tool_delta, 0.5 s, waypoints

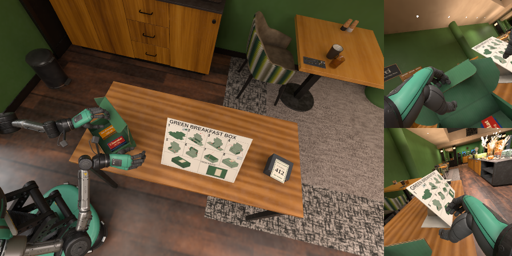R -184 874 345, 43 63 65, 89 -18 -42, 48, tips 15 15 124, 21 79 126, 4 78 125, -13 79 122, -27 81 109. L -369 876 499, 65 71 28, -58 70 -42, 50, tips 15 -15 124, 21 -76 125, 4 -85 124, -12 -82 121, -28 -81 109. Base. Camera 1065, 8 87 48, 100 -9 0

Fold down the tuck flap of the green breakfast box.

R500500501501500501499t500500500i500501500m500501500r500500500l500500500 L499502501496500499496t500499500i500498500m500508502r500503501l501501500 B500500500
